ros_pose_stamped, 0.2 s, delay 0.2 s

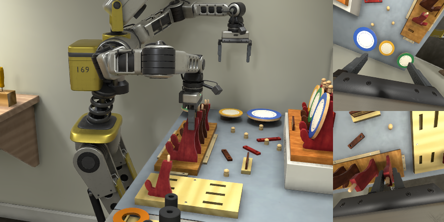R 320 -192 157, 0 0 -100, -20 -98 0, 23. L 500 280 291, 0 0 -100, -100 0 0, 110. Base. Camera 296 -1525 640, -5 95 -31, 100 5 0
right_pose: {position: {x: 0.3196, y: -0.1921, z: 0.1569}, orientation: {x: 0.995, y: -0.098, z: -0.001, w: 0.000}}
right_gripper: {position: 0.0234}
left_pose: {position: {x: 0.5004, y: 0.2802, z: 0.2908}, orientation: {x: 0.707, y: -0.707, z: -0.002, w: 0.001}}
left_gripper: {position: 0.1100}
base: {forward: 0.0000, left: 0.0000, turn_left: 0.000}

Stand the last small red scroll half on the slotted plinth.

right_pose: {position: {x: 0.3195, y: -0.1920, z: 0.1903}, orientation: {x: 0.995, y: -0.099, z: 0.001, w: 0.000}}
left_pose: {position: {x: 0.5004, y: 0.2801, z: 0.2911}, orientation: {x: 0.707, y: -0.707, z: -0.001, w: 0.001}}
base: {forward: -0.0002, left: 0.0000, turn_left: 0.000}
